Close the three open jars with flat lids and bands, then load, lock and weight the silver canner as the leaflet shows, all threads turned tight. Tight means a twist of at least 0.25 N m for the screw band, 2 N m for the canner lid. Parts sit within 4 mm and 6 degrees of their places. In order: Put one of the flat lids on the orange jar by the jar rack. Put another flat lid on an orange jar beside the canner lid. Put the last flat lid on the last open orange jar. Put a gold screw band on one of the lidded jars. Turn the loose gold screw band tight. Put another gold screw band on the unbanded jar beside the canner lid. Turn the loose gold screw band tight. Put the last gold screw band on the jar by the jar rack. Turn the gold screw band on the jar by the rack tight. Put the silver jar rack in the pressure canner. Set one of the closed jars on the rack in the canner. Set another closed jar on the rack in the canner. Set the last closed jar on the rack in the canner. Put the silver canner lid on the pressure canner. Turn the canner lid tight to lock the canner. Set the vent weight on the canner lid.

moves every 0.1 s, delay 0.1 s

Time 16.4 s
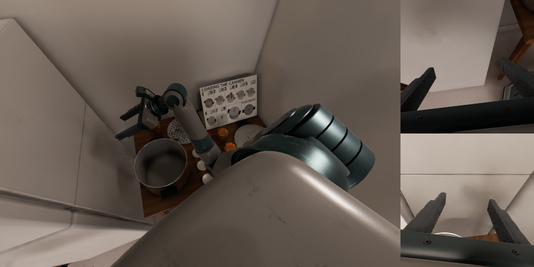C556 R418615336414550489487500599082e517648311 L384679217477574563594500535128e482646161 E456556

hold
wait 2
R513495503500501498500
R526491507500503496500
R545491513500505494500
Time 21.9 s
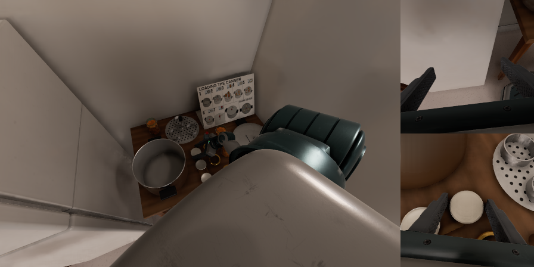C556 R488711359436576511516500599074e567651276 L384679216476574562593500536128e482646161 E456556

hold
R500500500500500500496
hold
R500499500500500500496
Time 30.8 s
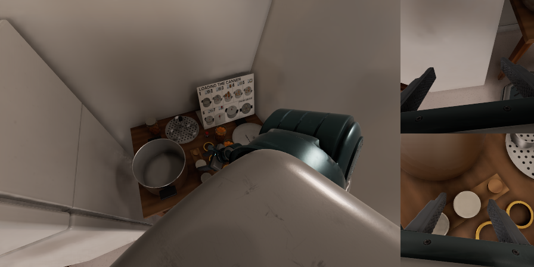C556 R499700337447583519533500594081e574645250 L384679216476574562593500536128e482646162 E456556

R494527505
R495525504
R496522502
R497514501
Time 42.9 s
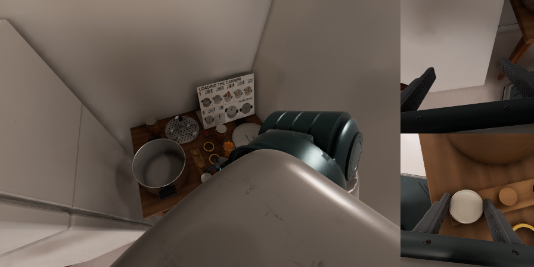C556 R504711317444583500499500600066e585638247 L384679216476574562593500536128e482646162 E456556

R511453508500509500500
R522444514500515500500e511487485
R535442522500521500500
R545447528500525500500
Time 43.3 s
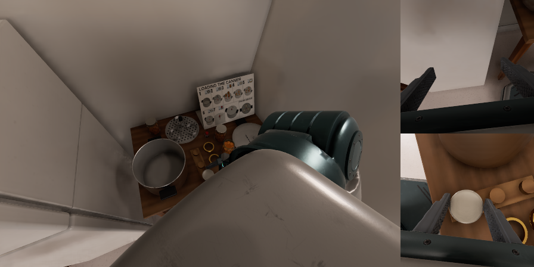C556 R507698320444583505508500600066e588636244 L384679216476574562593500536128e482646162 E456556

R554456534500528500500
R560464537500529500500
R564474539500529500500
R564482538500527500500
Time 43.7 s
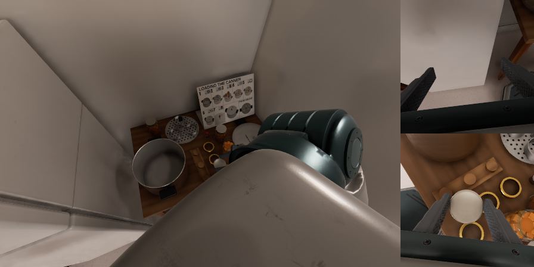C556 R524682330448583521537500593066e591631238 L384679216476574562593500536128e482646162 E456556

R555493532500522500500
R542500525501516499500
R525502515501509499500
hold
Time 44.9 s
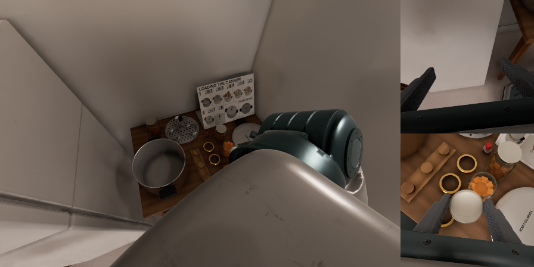C556 R544680348457583536563500577066e592633242 L384679216476574562593500536128e482646162 E456556

R487510535e495517537
R487510534e495515536
R489510529
R491510523
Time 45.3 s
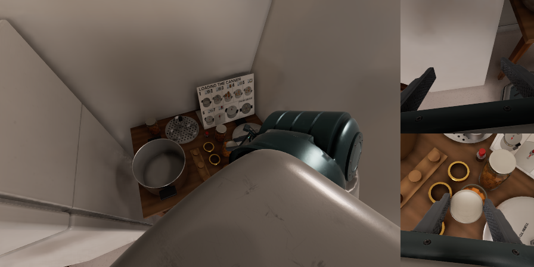C556 R540683358457583536563500577066e590637251 L384679216476574562593500536128e482646162 E456556

R494510514
R497510507
hold
R500503500500501500515
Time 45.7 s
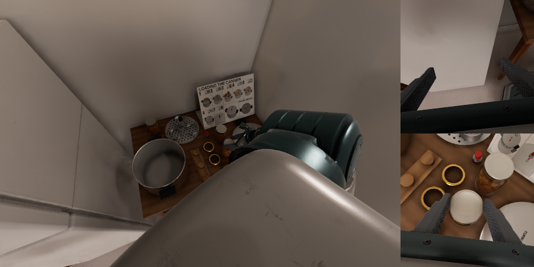C556 R538687363457583536563500577066e588640257 L384679216476574562593500536128e482646162 E456556

hold
hold
hold
R499500500
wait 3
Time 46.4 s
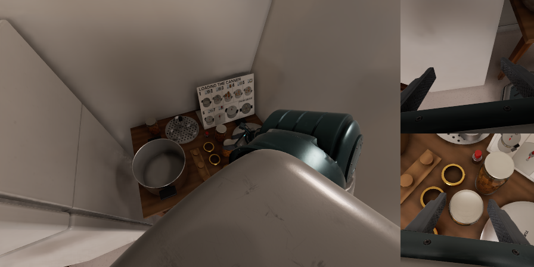C556 R538688363457583536564500577081e588640257 L384679216476574562593500536128e482646162 E456556

R499487499501495497500
R498475498503490493503
R494469495505478486500
R489471491507467479500
R484479488507458475500e542478553
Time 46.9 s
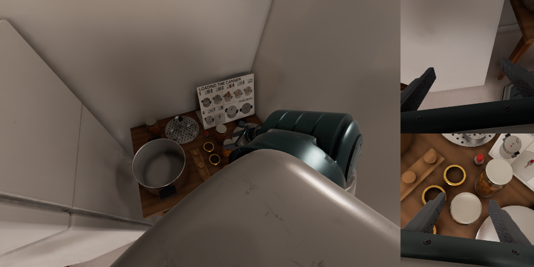C556 R537680362460586533551491585084e595637264 L384679216476574562593500536128e482646162 E456556

R482487486507454474500e539476561
R480496485505452475500
R480502484503451476503
R479508484501450478500
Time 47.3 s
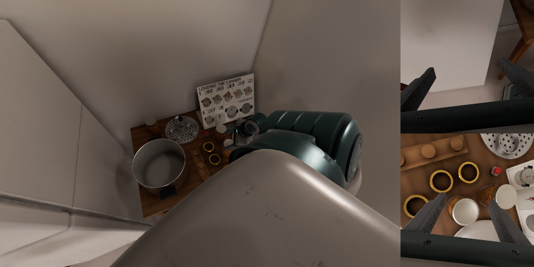C556 R531676358471593524504476597084e605631279 L384679216476574562593500536128e482646162 E456556

R480514484499450480500
R481523484498449481500
R482531485496450483500
R484543486495452485500
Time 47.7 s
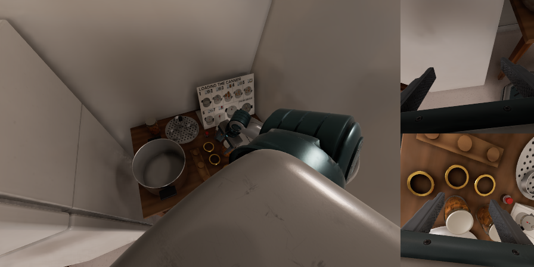C556 R524681353485598512444482581087e607625302 L384679216476574562593500536128e482646161 E456556

R487552488494457488500
R491550491494467491500
R495541494496478495500
R498524497498489498500
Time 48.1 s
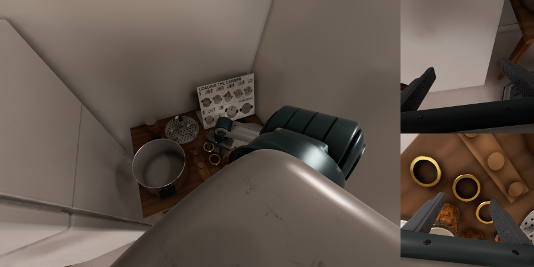C556 R520699348499600501408499539087e599626318 L384679216476575562593500536128e482646161 E456556

hold
hold
hold
hold
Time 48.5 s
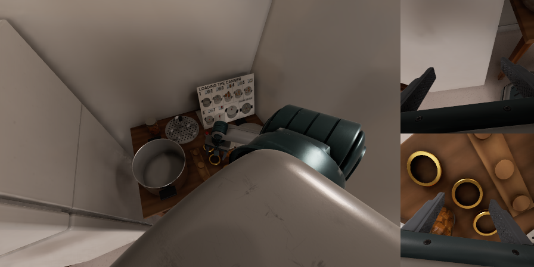C556 R520703348500600500406500533087e598626318 L384679216476574562593500536128e482646161 E456556

hold
hold
R499499498
hold
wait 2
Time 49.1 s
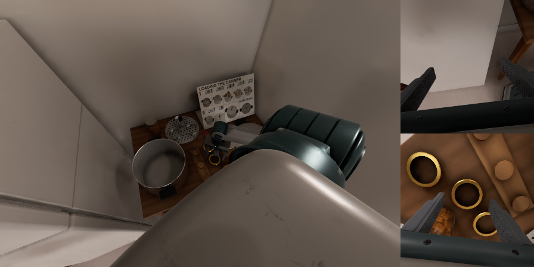C556 R519703348500600500406500533087e598626318 L384679216476574562593500536128e482646161 E456556

R500510499e499501500
R500521499
R501528499
R500528499
R500525499
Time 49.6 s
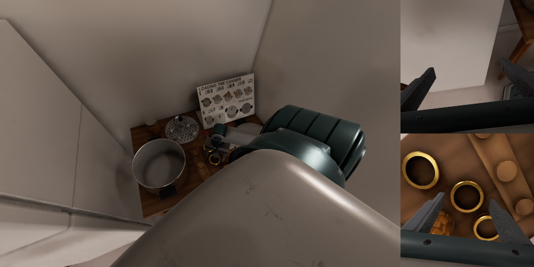C556 R519708348500600500406500534087e597627317 L384679216476574562593500536128e482646161 E456556

R500521499
R500513500
R500506499
hold
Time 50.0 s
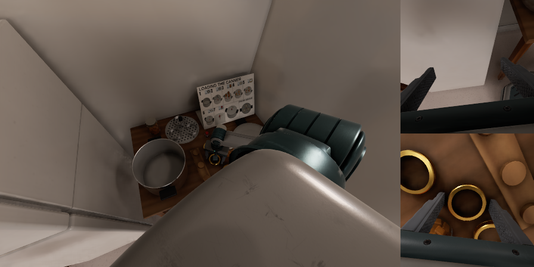C556 R519716348500600500406500533087e595630315 L384679216476574562593500536128e482646161 E456556

R500499499500500500460
R500499499500500500460
R500499500500500500460
R500499500500500500490
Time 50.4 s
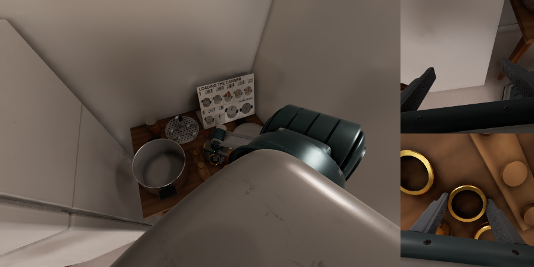C556 R519717348500600500406500533072e595630315 L384679216476574562593500536128e482646161 E456556

R500499500500500500490
R500499499500500500490
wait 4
R499486497500495500500
R497470494500488500500
R493450489500476500500
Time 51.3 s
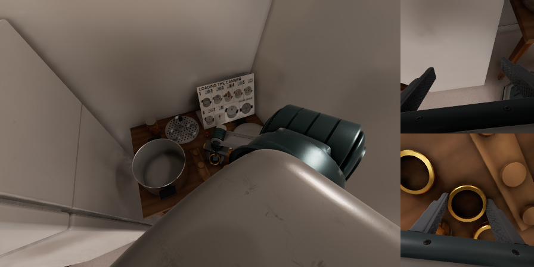C556 R519715347500600500405500531072e595630316 L384679216476574562593500536128e482646161 E456556

R490437484500465500500
R487429480499458500500
R488426479499454500500
R492428482499450499500
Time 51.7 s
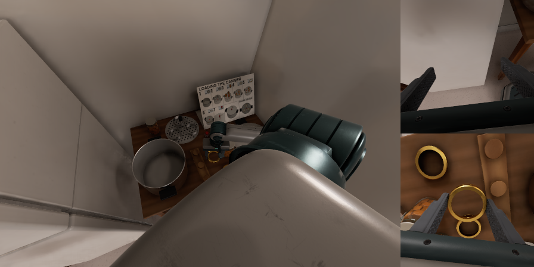C556 R516694342500600501400500492072e599622325 L384679216476574562593500536128e482646161 E456556

R499432488499445499500
R513445501499441499500
R527462515499440499500
R542483529499441500500
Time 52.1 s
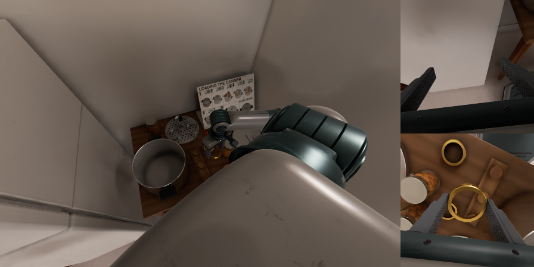C556 R517673340500600501425501434072e600608341 L384679216476574562593500536128e482646161 E456556

R552499539499443500500
R557509545500446500500
R556512546500449501500
R547510540501458500500
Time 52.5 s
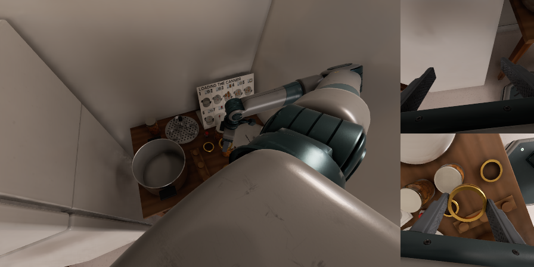C556 R533673353501600500481500402072e609574352 L383679216476574562593500536128e481646161 E456556

R535507530501468500500
R520504517501481500500
R510501508
hold
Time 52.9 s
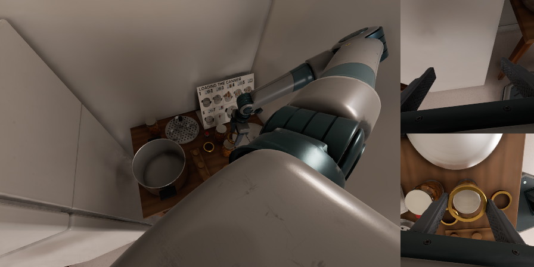C556 R545676362500600500517500401072e609553357 L384679216476575562593500536128e482646161 E456556

hold
hold
R494508496501500495500
R488517494502500490500e507576481
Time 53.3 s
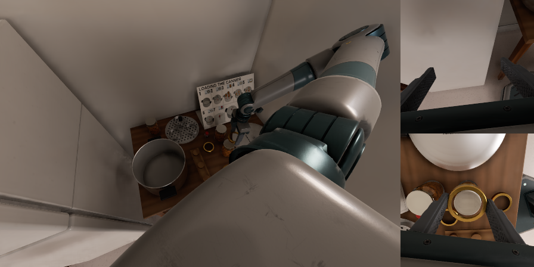C556 R545675363500600501518500402072e608552358 L384679216476575562593500536128e482646161 E456556

R484523493502500487500
R483523494503500486500
R486519495
R491514496502500494500
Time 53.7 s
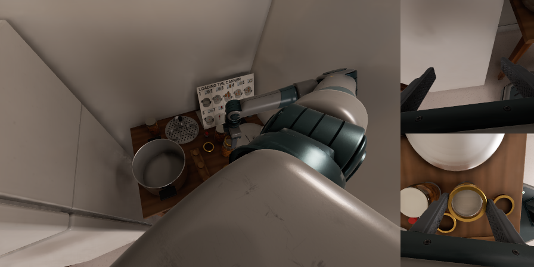C556 R540683361514599502518500402072e608578351 L383679216476575562593500536128e481646161 E456556

R496508498
R499505498
R501502499
R502501499
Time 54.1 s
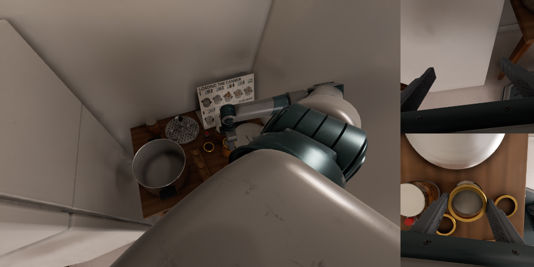C556 R539686361517598504518501402072e606589349 L384679216476575562593500536128e482646161 E456556

R503500499500500501500
R503500499499500502500
R503501499499500506500
R502502499498500510500
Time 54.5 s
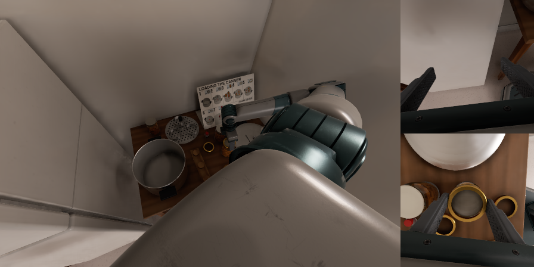C556 R540687361516599503518500402072e606587349 L384679216476575562593500536128e482646161 E456556

R501504499498500512500
R500505499498500512500
R499505499499500509500
R499505499
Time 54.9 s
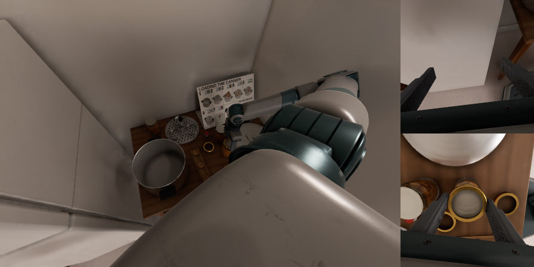C556 R540689361503600501518500402072e610579350 L384679216476574562593500536128e482646161 E456556

R499503499
hold
hold
R499502499500513500500
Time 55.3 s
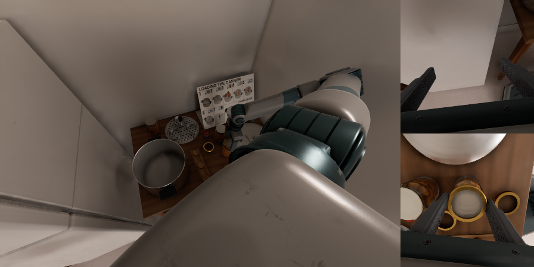C556 R540690361500600501518500402072e610577350 L384679216476574562593500536128e482646161 E456556

R499502499500529500500
R500503498500548500500
R500503498500560500500
R500503498500568500500e506520484
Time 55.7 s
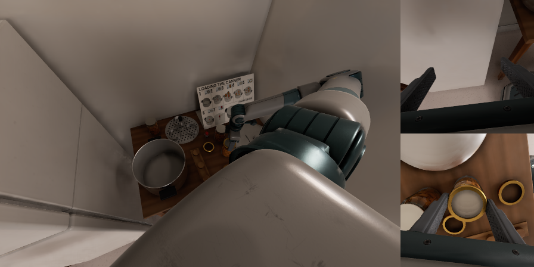C556 R540690361501600500483500402072e611578349 L384679216476574562593500536128e482646161 E456556

R500503498500570500500
R500503498500571500500
R499503498500572500500
R499503498500572500500e506535470
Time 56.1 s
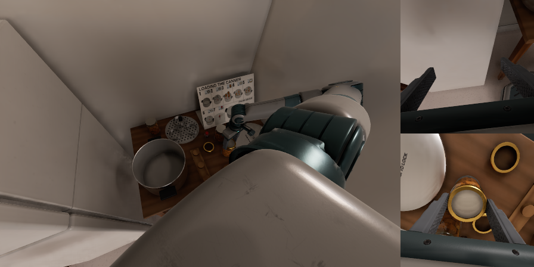C556 R540690361500600500417500444072e613583344 L384679216476574562593500536128e482646161 E456556

R499503499500572500500
R499503499500572500500
R499503499500572500500
R499503499500572500500
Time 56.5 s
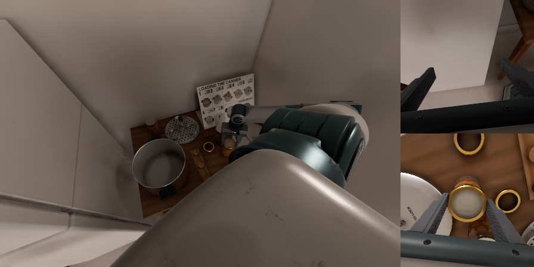C556 R540690361500600499403500524072e615595334 L384679216476574562593500536128e482646161 E456556

R499503499500572500500
R500503499500571500500
R500503499500570500500
R500503499500562500500
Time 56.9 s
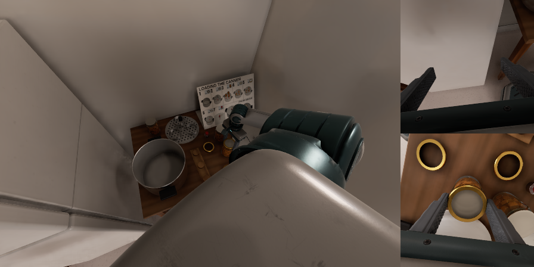C556 R540690361500600500452500588072e613610321 L384679216476574562593500536128e482646161 E456556

R500503499500552500500e481534469
R500503499500533500500
R500502499500517500500
hold
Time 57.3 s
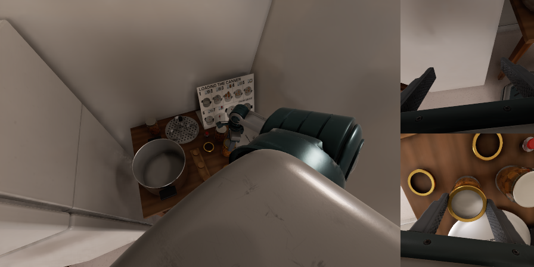C556 R540690361499600500504500600072e608622310 L384680216476574562593500536128e482646162 E456556

hold
hold
R500501498500501500512
R500499498500499500500
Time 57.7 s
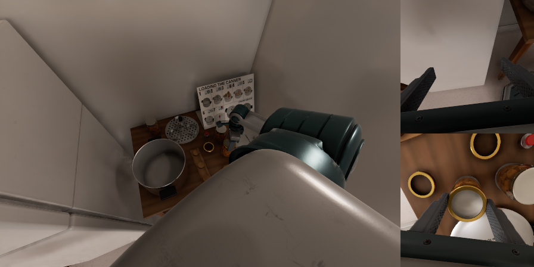C556 R540690361499600500507500600072e607623309 L384680216476574562593500536128e482646162 E456556

R500490499500488500500
R501481499500475499500
R501482499500459499500
R500489499500448499500
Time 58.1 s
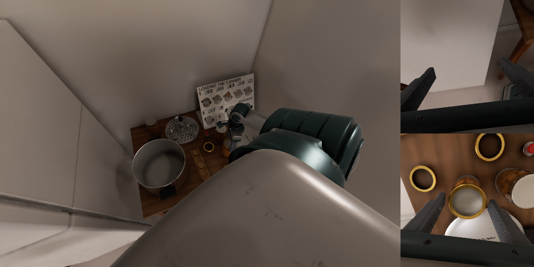C556 R540687361500600500490500600084e609620311 L384679216476574562593500536128e482646161 E456556

R500495499500441500500e518457536
R500497500500439500474
R500498499499438501500
R499498499499438501500
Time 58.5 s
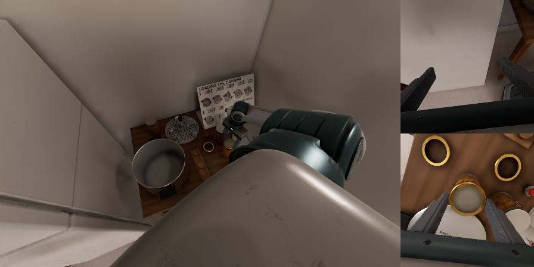C556 R540685361501600501430500571059e615606323 L384679216476574562593500536128e482646161 E456556

R499498499499438500500
R499499499500440500500
R500501499500447500500
R500503499500456501500
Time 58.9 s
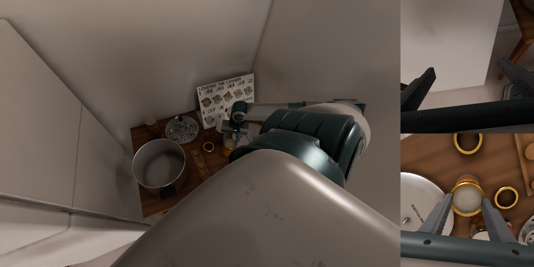C556 R540685361501600500400501508058e616593334 L384679216476574562593500536128e482646161 E456556

R500504499500472500500
R500504499500488500500
R500504499500508500500
R500505498500524500500
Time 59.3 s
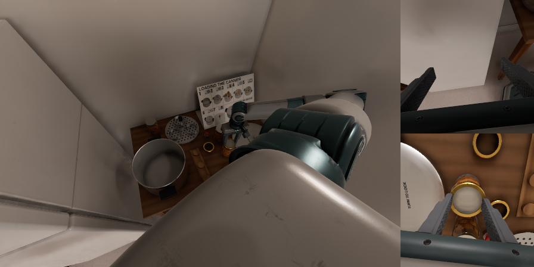C556 R540686361500600500402500479058e615588339 L384679216476574562593500536128e482646161 E456556

R500506498500541500500
R500507498500553500500
R500508498500560500500
R500508498500563500500
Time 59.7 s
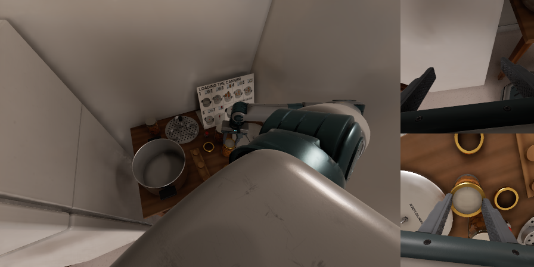C556 R540686362500600501405500531058e616597331 L384679216476574562593500536128e482646162 E456556

R500508498499564500500
R500508499499564500500
R500508499500564500500
R500508499500562500500e482543462
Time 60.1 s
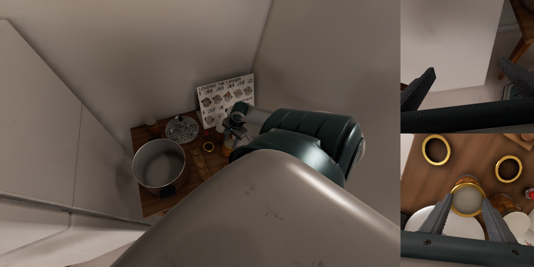C556 R540687362500600500442500581058e614608323 L384679216476574562593500536128e482646162 E456556

R500508499500556500500e482537467
R500507499500546500500
R500502499500530500500
R500497499500514500500
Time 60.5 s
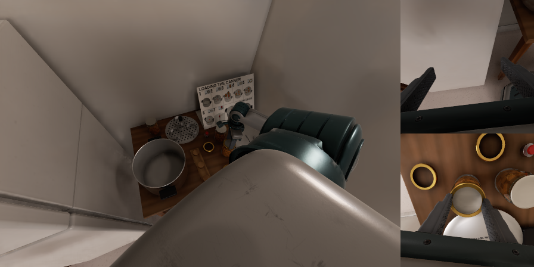C556 R540687362500600500498500600058e609620312 L384680216476574562593500536128e482646162 E456556

R500495499500494500500
R500495499500477500500
R500496499500460500500
R500498499500449500500
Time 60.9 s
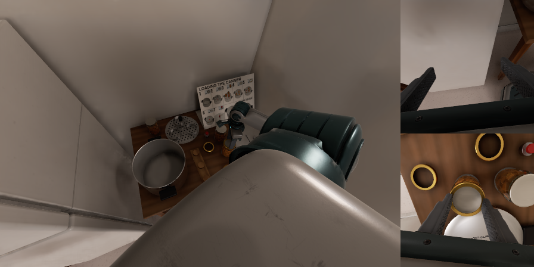C556 R540686361500600500489500599058e609620311 L384679216476574562593500536128e482646161 E456556

R500498499500442501500
R499499499499439501500e515456536
R499499499499438500500
R500499499500438500500
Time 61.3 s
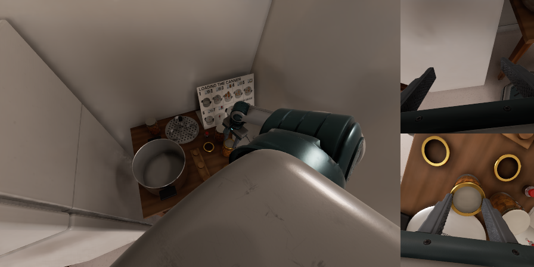C556 R540686361500600500430500571058e614608321 L384679216476574562593500536128e482646161 E456556

R500499499500439500500
R500499498499440500500
R499501498499447500500
R499503499500456501500
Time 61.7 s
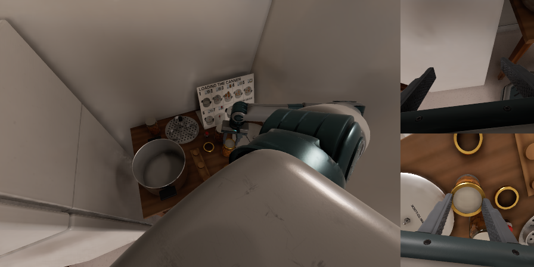C556 R540686361501600500400501508058e616594333 L384679216476574562593500536128e482646161 E456556

R500507499500472501500
R500508499500487500500
R500509499500505500500
R500512499500519500500
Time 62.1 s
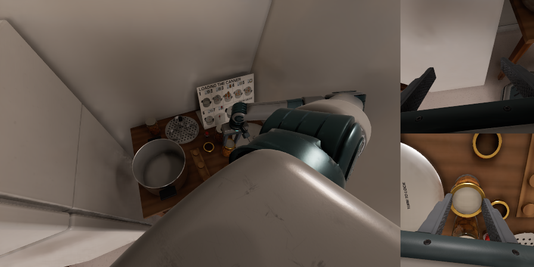C556 R540687361500600500403500476058e615588339 L384680216476574562593500536128e482646162 E456556

R501514499500532500500
R501516499499541500500
R501516499499546500500
R501516499499548500500
